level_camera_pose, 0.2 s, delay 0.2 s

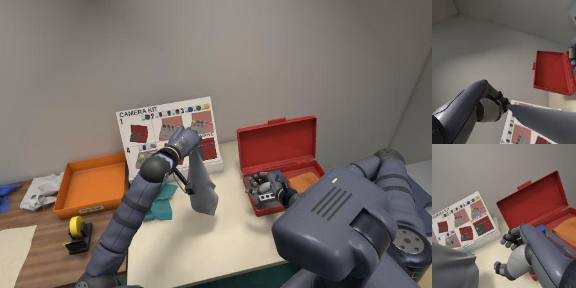R 73 775 676, -84 47 27, 31 0 95, 40, tips 15 20 124, 21 74 125, 4 75 125, -13 75 122, -28 76 110. L -117 574 687, -5 65 75, -69 52 -50, 0, tips 13 -51 122, 23 -53 127, 2 -49 126, -13 -47 122, -28 -49 109. Base. Camera 977, -4 64 76, 100 7 0
R518694419416547527531500595040t500500500i500500500m500500500r500500500l500500500 L471644422495565575431552450000t500500500i500500500m500500500r500500500l500500500 B500500500

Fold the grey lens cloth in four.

Rr500499500 L471643423493562578447564444000t507474485i495524489m503510494r500499500
